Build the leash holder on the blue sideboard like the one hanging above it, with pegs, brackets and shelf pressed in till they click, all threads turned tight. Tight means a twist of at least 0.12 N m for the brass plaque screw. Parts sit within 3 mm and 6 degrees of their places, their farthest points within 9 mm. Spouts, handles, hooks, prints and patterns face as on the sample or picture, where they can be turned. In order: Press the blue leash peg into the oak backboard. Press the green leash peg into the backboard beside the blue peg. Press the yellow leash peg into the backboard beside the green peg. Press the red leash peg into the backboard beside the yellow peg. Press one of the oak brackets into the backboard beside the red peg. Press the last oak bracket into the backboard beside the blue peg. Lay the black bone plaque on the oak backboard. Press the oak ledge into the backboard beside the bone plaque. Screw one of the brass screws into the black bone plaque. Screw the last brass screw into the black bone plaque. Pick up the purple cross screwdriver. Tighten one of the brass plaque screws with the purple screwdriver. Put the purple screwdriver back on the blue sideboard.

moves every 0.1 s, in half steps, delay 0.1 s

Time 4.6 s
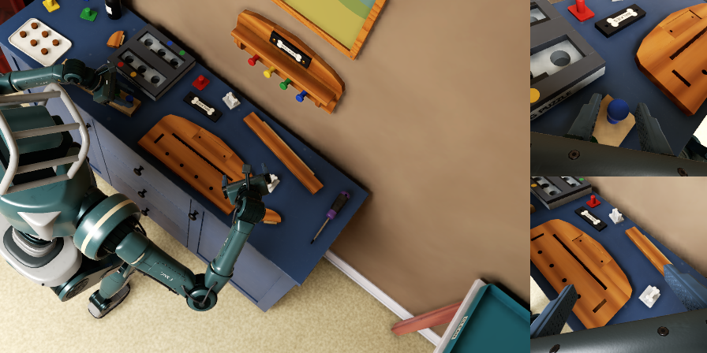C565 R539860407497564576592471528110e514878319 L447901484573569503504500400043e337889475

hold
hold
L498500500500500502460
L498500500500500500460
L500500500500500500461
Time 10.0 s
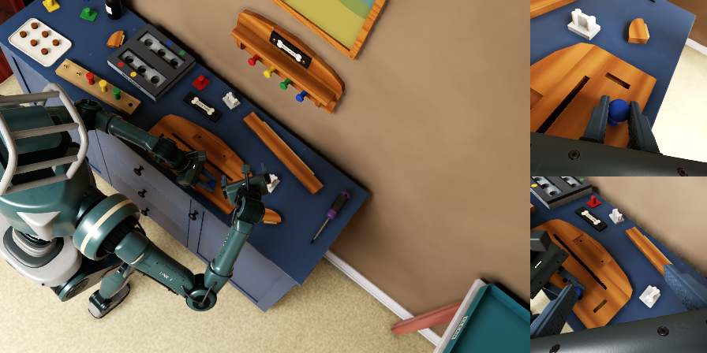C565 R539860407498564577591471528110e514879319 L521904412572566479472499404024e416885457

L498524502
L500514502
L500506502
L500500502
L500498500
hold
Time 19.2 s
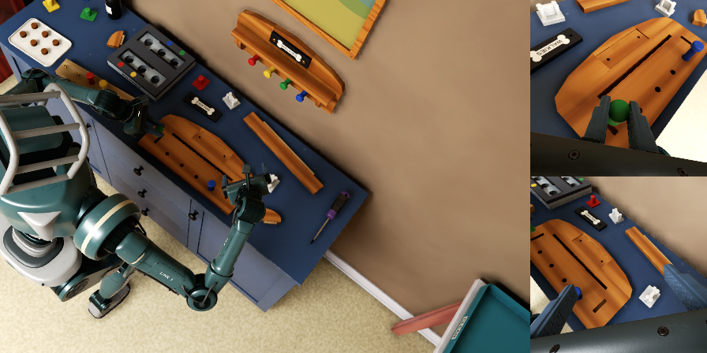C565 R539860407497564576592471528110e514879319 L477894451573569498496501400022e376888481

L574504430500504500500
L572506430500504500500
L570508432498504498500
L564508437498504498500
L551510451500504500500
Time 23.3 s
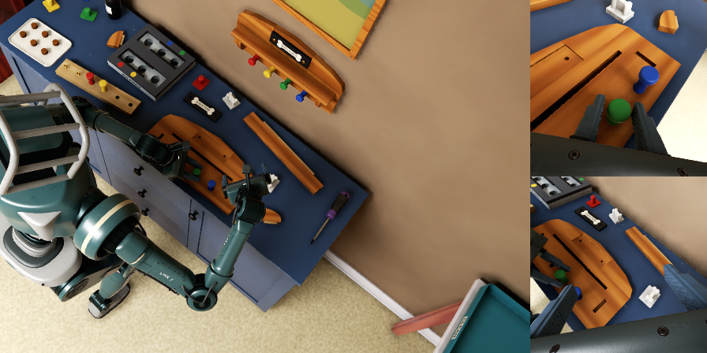C565 R539860407497564577592471528110e514879319 L508905422573568493490500401035e407891462

L490482501
L482466505
L478464507
L477468509500500500508
L469474520
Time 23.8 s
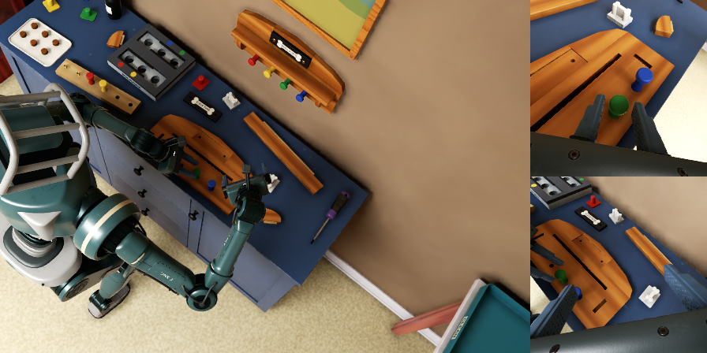C565 R539860407497564577592471528110e514879319 L504898423573568493490500400037e406890464

L456482534500498500500
L439486549500496498500
L426488562500496498500
L420490568500496498500
L420492570500496498500
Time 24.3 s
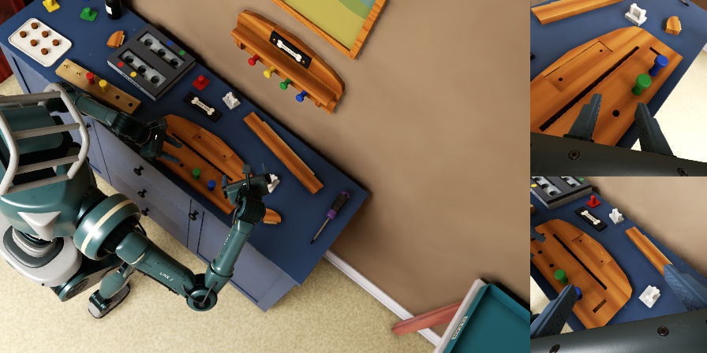C565 R539860407497564577592471528110e514879319 L488893435574567495493500400043e394890473

L420494572500496496500
L418494574
L420496572500496498500
L420498572500496498500
L420498570500496498500
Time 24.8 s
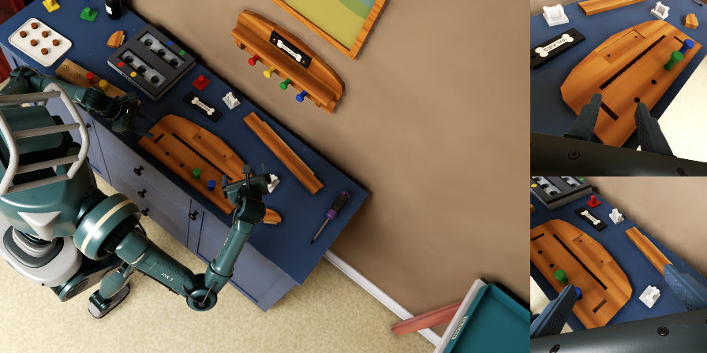C565 R539860407497564577592471528110e514879319 L466891455576565498497500400043e365888483

L420498572500496498500
L422500572500496498500
L422502572500496498500
L422504574500496498500e385414482
L422504576500496496500
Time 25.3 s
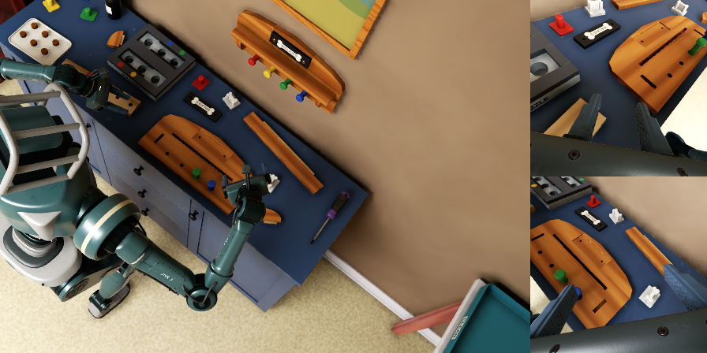C565 R539860407497564577592471528110e514879319 L443891475577563500500501400043e331874483

L424506572500496496500
L428508568500496498500
L441508559500496498500
L453508550
L470512534500498500500
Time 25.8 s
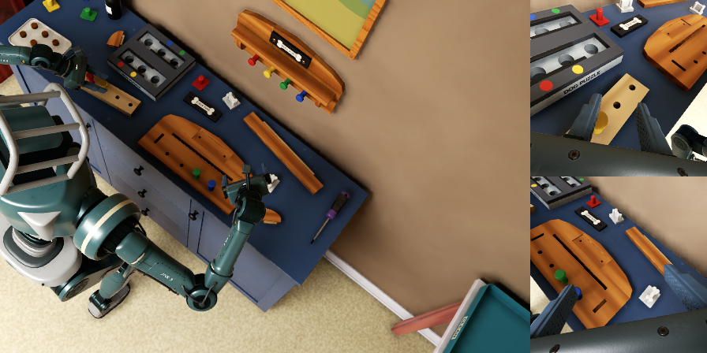C565 R539860407497564577592471528110e514879319 L424892493579561503503501400043e309849475

L483512521
L493508510
L498504504
hold
hold
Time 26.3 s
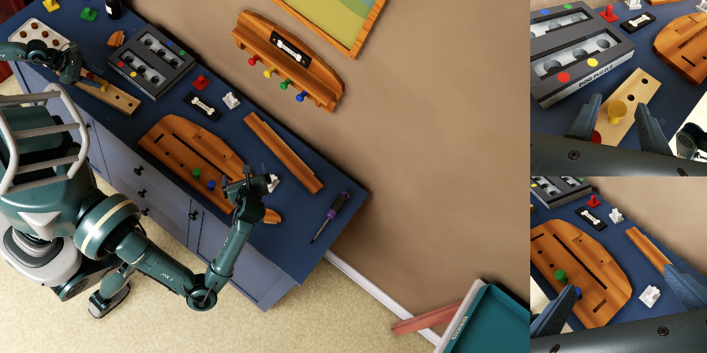C565 R539860407497564576592471528110e514879319 L421894497579561504504501400043e307845474

hold
hold
L500500498
L500500496
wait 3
L506512500498500498500
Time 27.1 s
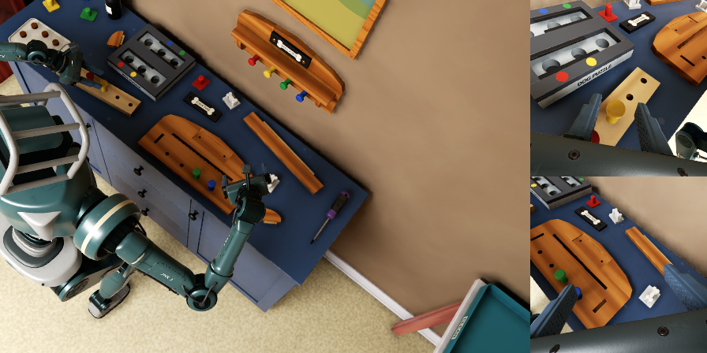C565 R539860407497564576592471528110e514879319 L421894497579561504504501400043e307845474

L510522501
L510524501
L512522501
L510520503
L510518501
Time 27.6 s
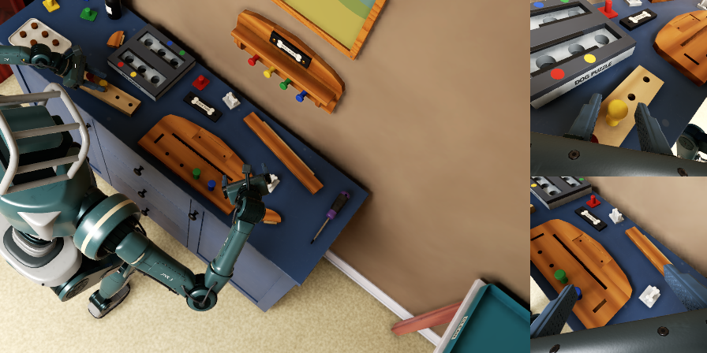C565 R539860407497564576592471528110e514879319 L423899497580560503504500400043e309850475

L506510498
hold
hold
L500500500500500500460
L500500500500500500460
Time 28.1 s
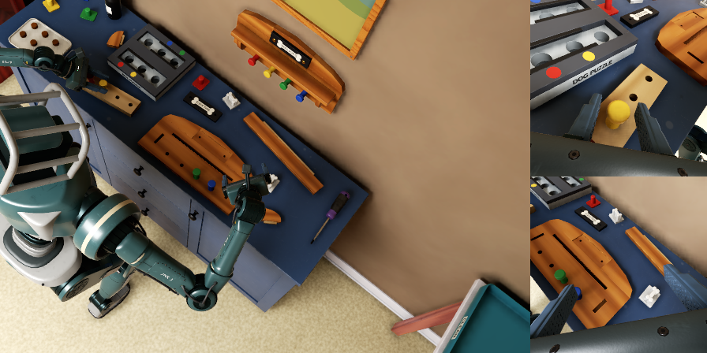C565 R539860407497564576592471528110e514879319 L424902497580560503504500400043e310853475

L500500500500500500463
hold
hold
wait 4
L500500502
hold
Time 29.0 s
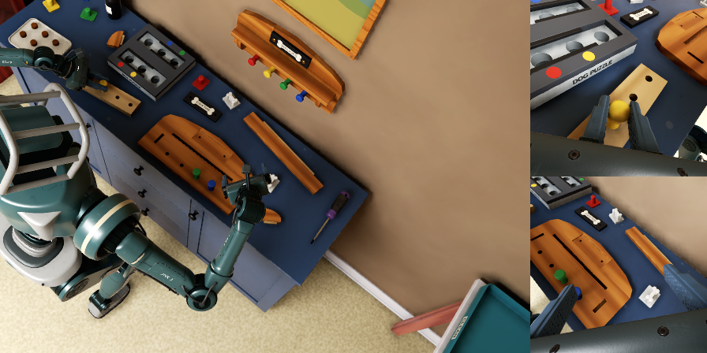C565 R539860407497564576592471528110e514879319 L424902497580560503504500400024e310853475

L500500502
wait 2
L500484500
L502470498
L513470487500502500500
L527480473500504500500
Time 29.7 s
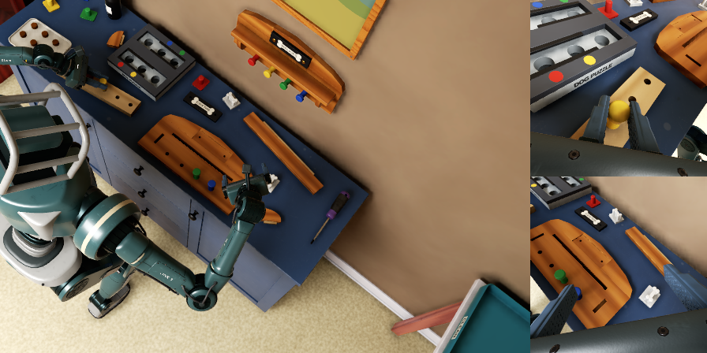C565 R539860407497564576592471528110e514879319 L424899497580560503504500400024e310852475

L548484457500506500500
L563486439500510500500
L574490430500510500500
L578492424500510500500
L578494424500510500500
